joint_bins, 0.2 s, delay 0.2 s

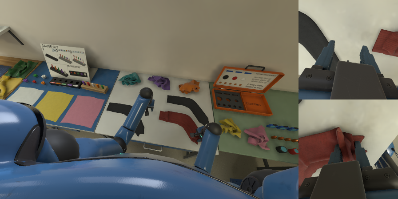R joints 18 -13 110 2 -96 43, 350 -298 816, 4 2 -100, -88 -48 -4, 32. L joints -18 8 102 -2 -105 17, 478 92 892, 9 0 -100, 0 -100 0, 60. Torso joints 733. Base. Head 10 58. Camera 98 12 1644, 52 9 -85, 17 -98 0

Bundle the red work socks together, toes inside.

125 130 126 128 128 131 40 128 128 128 128 128 128 163 128 128 128 128 128 128
